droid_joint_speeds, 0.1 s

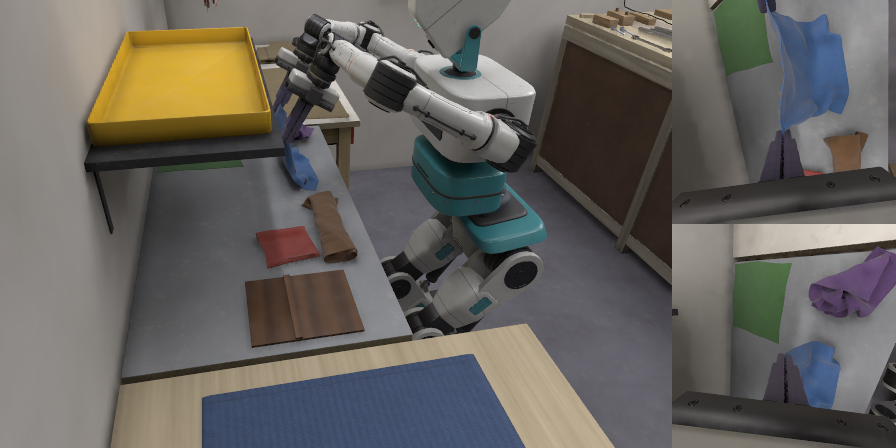R joints 108 73 -86 119 -93 81 -43, 491 -302 158, 51 10 -86, -86 2 -51, 2. L joints 118 -1 -95 87 88 -85 -3, 495 -85 169, 51 -1 -86, -86 2 -51, 2. Torso joints 211. Base. Camera 657 1172 756, -19 -80 -56, -97 22 1

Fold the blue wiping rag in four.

[-0.20, -0.11, -0.06, -0.18, -0.16, -0.19, -0.06, 0.96, -0.17, -0.04, -0.15, -0.10, -0.20, 0.16, -0.02, 1.00, 0.002, 0.000, 0.000, 0.00]
